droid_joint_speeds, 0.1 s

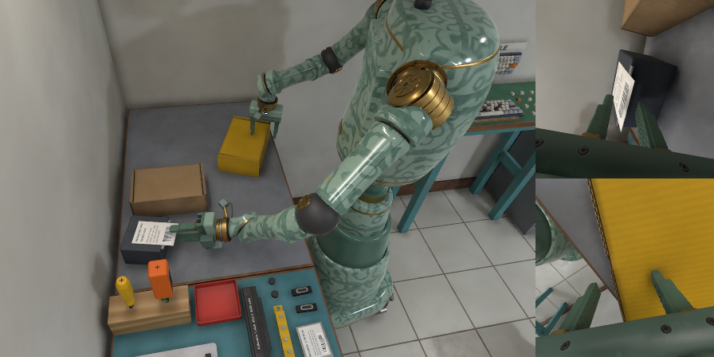R joints 29 25 -51 98 73 -116 -2, 391 -145 85, 4 0 -100, 100 0 4, 71. L joints 44 37 -96 64 -36 -61 67, 573 332 79, 97 11 -20, -20 -1 -98, 32. Torso joints 460. Base. Camera 288 948 990, 5 -69 -72, -99 -13 6

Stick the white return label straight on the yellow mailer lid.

[0.00, 0.00, 0.00, 0.00, 0.00, 0.00, 0.00, 0.36, 0.00, 0.00, 0.00, 0.00, 0.00, 0.00, 0.00, 0.71, 0.000, 0.000, 0.000, 0.00]
